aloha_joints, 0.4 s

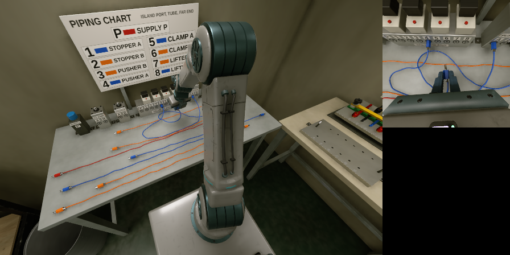R joints 18 21 10 115 9 21 -25, 587 -62 96, 42 5 -91, 14 -99 1, 13. Torso joints 480. Base. Head -24 49. Camera -6 119 638, 60 -27 -76, -41 -91 0
[0.308, 0.363, 0.170, 2.010, 0.163, 0.358, -0.442, 0.12, 0.480, 0.000, 0.000, 0.000, -0.421, 0.859]

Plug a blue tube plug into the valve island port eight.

[0.320, 0.506, 0.104, 1.848, 0.158, 0.376, -0.392, 0.00, 0.480, 0.000, 0.000, 0.000, -0.421, 0.859]
